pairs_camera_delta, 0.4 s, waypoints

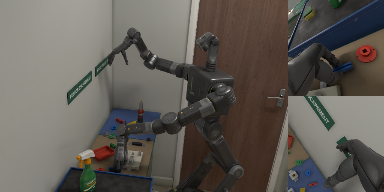R -172 -220 1968, -5 93 38, -96 7 -29, 96, tips 15 -12 123, 21 106 124, 4 106 125, -13 107 122, -28 104 102. L -162 421 1687, -15 92 37, -3 -38 93, 9, tips 14 -26 125, 23 -49 125, 5 -51 124, -9 -40 59, -21 -40 53. Base. Camera 1059, 5 -93 -38

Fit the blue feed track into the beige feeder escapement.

R: position x=+0 y=+0 z=+0 | L: position x=+2 y=-20 z=-6 rotation rx=+0.1 ry=+0.7 rz=+0.4 grip=-9 thumb thumb_x=+1 thumb_y=-15 thumb_z=-4 index index_x=-2 index_y=+7 index_z=-3 middle middle_x=+0 middle_y=+5 middle_z=-3 ring ring_x=-1 ring_y=-2 ring_z=-2 little little_x=+0 little_y=-1 little_z=-2 | base forward=+0 left=+0 turn_left=+0.0
